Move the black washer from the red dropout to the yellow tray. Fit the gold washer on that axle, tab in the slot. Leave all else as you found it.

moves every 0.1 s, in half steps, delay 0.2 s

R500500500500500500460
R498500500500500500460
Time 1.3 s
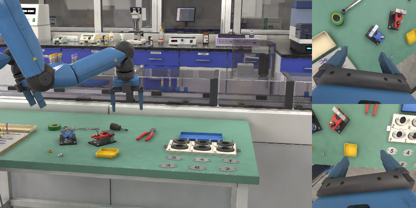C513 R468600648503598522599495509094e401560592 L370607691535592517562490422094e282565641

R498500502500500500460
R491504510502500500500
R483508517504502500460
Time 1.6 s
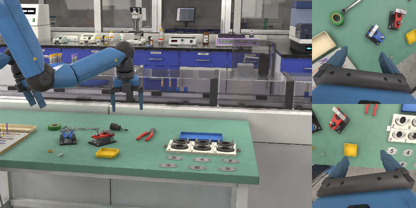C513 R468600648503598522599495509094e401560592 L370607691535592517562490422094e282565641

R468518530512502503473
R453528547520504503500
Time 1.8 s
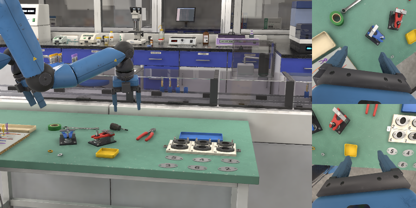C513 R468600649503597522599495509071e401560592 L370607691535592517562490422094e282565641

R441538559528506504500
R432544564534506504500
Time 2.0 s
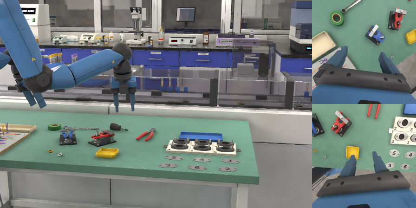C513 R466601650503597524600495508050e399561592 L370607691535592517562490422094e282565641

R430548566536508504500
R434550564538508504500
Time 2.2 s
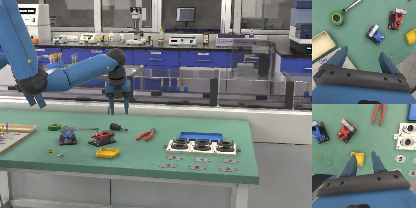C513 R460605656502595532600496506044e394562590 L370607691535592517562490422094e282565641

R440552561540508502500
R443554559540508502500
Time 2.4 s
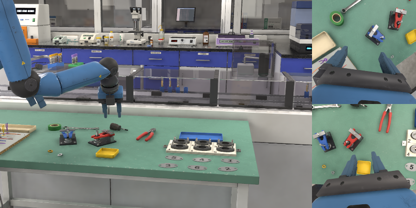C513 R451612666502588547600497502044e388564587 L370607691535592517562490422094e282565641

R449554555536508502500
R459552548532508500500
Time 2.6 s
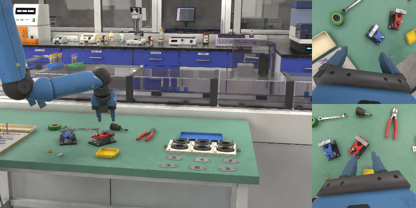C513 R444618672502581559600498499044e384565584 L370607691535592517562490422094e282565641

R472546536526506499500
R485534525516504499500
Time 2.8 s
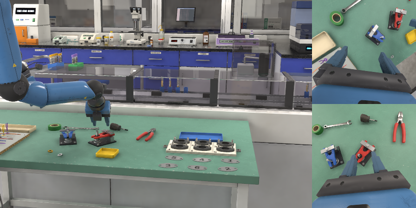C513 R438624679503572569600499496044e381565582 L370607691535592517562490422094e282565641

R493520516508502500500
R498510506504500500500
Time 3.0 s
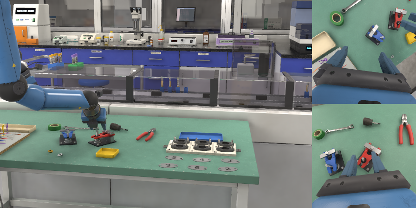C513 R435628682505566575600500494044e381565582 L370607691535592517562490422094e282565641

R500504502
hold
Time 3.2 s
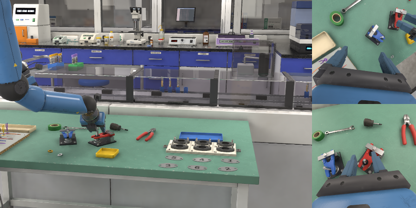C513 R434632685506562578600500492044e381565583 L370607691535592517562490422094e282565641

hold
hold
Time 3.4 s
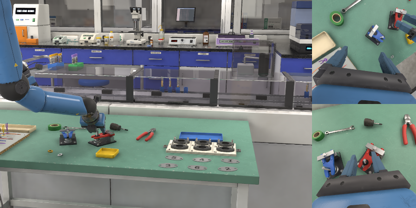C513 R434632685506562578600500493044e381565584 L370607691535592516562490422094e282565641

hold
R500502500500500500486
R500504500
R500510500
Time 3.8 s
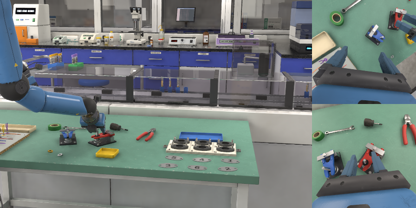C513 R434632685506562579600500493044e382565584 L370607691535592516562490422094e282565641

R500516500
R498514500
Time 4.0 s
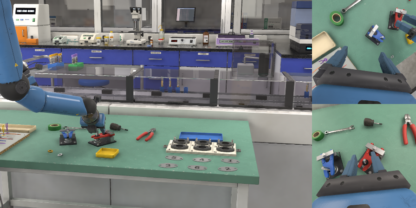C513 R434633685506562579600500493034e382565584 L370607691535592516562490422094e282565641

R498510500
hold
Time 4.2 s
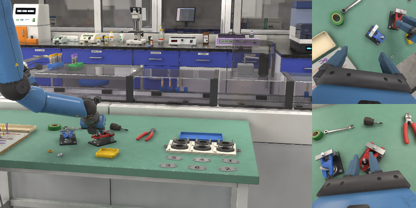C513 R434634685506562579600500493030e382565584 L370607691535592517562490422094e282565641

hold
R500510500498500500481
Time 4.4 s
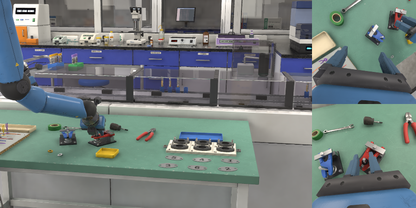C513 R434635685506561579600500493030e383565585 L370607691535592517562490422094e282565641

hold
hold
hold
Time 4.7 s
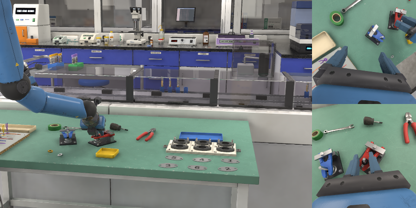C513 R434635685506561579600500493030e383565585 L370607691535592517562490422094e282565641

hold
R498510500
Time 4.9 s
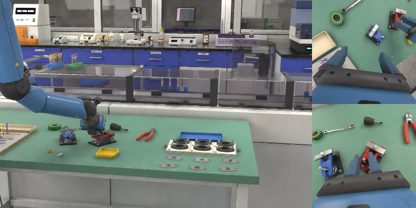C513 R434635685506561579600500493021e383565585 L370607691535592517562490422094e282565641

hold
hold
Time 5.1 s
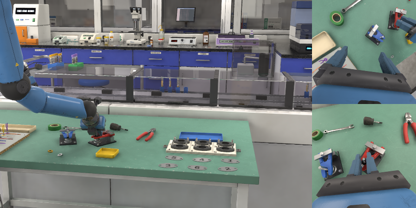C513 R434635685506561579600500493019e383565585 L370607691535592517562490422094e282565641

R498508500
R498504500
R498492500
R500478500
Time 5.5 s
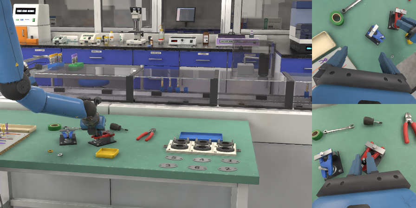C513 R434635685506561579600500493019e383565585 L370607691535592517562490422094e282565641

R500464500
R500460498
